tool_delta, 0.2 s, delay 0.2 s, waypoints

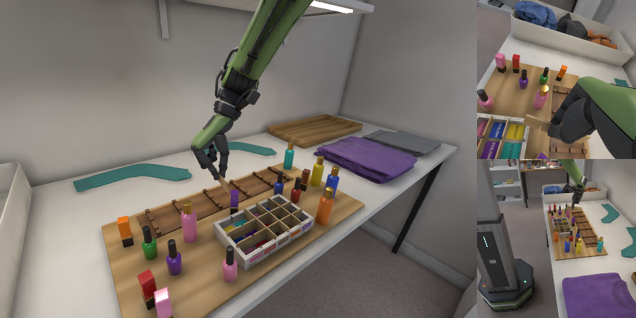R -41 269 450, 24 96 -13, -94 20 -29, 0, tips 15 37 125, 17 50 125, 7 45 63, -10 42 56. Base. Camera 418, 2 45 89, 100 -3 0

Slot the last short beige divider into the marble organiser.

R530474519498507487500t503514495i501493497m500500500r500500500 B500500501
